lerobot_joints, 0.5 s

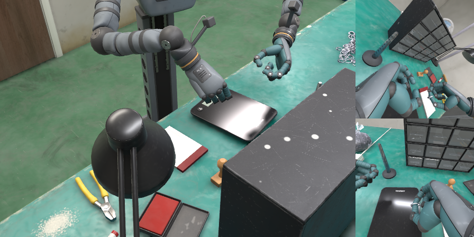R joints 66 26 -50 77 -113 72 -139, 562 -31 896, -20 47 -86, 98 16 -14, 0, tips 17 42 106, 19 51 107, 7 44 68, -10 41 60, -22 40 54. L joints 98 53 -123 95 58 12 131, 556 85 937, 12 -98 -15, -95 -15 28, 5, tips 17 -32 107, 18 -62 108, 6 -44 74, -10 -40 66, -22 -39 59. Torso joints 640. Camera 1328 -457 1581, -70 26 -66, 38 92 -3
{"right_j1.pos": 66.1, "right_j2.pos": 25.5, "right_j3.pos": -50.0, "right_j4.pos": 76.7, "right_j5.pos": -113.0, "right_j6.pos": 71.6, "right_j7.pos": -139.1, "right_grip.pos": 0, "right_thumb_x.pos": 17.0, "right_thumb_y.pos": 41.8, "right_thumb_z.pos": 105.7, "right_index_x.pos": 19.5, "right_index_y.pos": 51.3, "right_index_z.pos": 106.8, "right_middle_x.pos": 6.7, "right_middle_y.pos": 44.3, "right_middle_z.pos": 68.0, "right_ring_x.pos": -9.9, "right_ring_y.pos": 41.5, "right_ring_z.pos": 60.1, "right_little_x.pos": -21.7, "right_little_y.pos": 40.1, "right_little_z.pos": 54.5, "left_j1.pos": 98.3, "left_j2.pos": 53.1, "left_j3.pos": -122.6, "left_j4.pos": 94.6, "left_j5.pos": 58.2, "left_j6.pos": 11.5, "left_j7.pos": 130.5, "left_grip.pos": 5, "left_thumb_x.pos": 17.3, "left_thumb_y.pos": -32.5, "left_thumb_z.pos": 106.5, "left_index_x.pos": 18.2, "left_index_y.pos": -61.6, "left_index_z.pos": 108.4, "left_middle_x.pos": 6.1, "left_middle_y.pos": -43.8, "left_middle_z.pos": 74.2, "left_ring_x.pos": -10.0, "left_ring_y.pos": -40.4, "left_ring_z.pos": 65.8, "left_little_x.pos": -21.5, "left_little_y.pos": -38.8, "left_little_z.pos": 59.4, "t1.pos": 639.9}

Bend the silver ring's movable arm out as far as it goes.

{"right_j1.pos": 66.6, "right_j2.pos": 25.1, "right_j3.pos": -60.2, "right_j4.pos": 88.4, "right_j5.pos": -133.4, "right_j6.pos": 71.4, "right_j7.pos": -130.5, "right_grip.pos": 0, "right_thumb_x.pos": 20.9, "right_thumb_y.pos": 60.0, "right_thumb_z.pos": 93.8, "right_index_x.pos": 23.3, "right_index_y.pos": 35.3, "right_index_z.pos": 95.9, "right_middle_x.pos": 6.8, "right_middle_y.pos": 45.3, "right_middle_z.pos": 62.7, "right_ring_x.pos": -9.9, "right_ring_y.pos": 42.5, "right_ring_z.pos": 57.1, "right_little_x.pos": -21.9, "right_little_y.pos": 41.9, "right_little_z.pos": 50.9, "left_j1.pos": 93.7, "left_j2.pos": 58.9, "left_j3.pos": -115.1, "left_j4.pos": 97.6, "left_j5.pos": 59.1, "left_j6.pos": 6.3, "left_j7.pos": 122.5, "left_grip.pos": 5, "left_thumb_x.pos": 17.3, "left_thumb_y.pos": -33.5, "left_thumb_z.pos": 106.5, "left_index_x.pos": 18.4, "left_index_y.pos": -60.8, "left_index_z.pos": 107.7, "left_middle_x.pos": 6.0, "left_middle_y.pos": -43.9, "left_middle_z.pos": 74.7, "left_ring_x.pos": -10.0, "left_ring_y.pos": -40.1, "left_ring_z.pos": 65.9, "left_little_x.pos": -21.0, "left_little_y.pos": -39.1, "left_little_z.pos": 58.7, "t1.pos": 639.9}
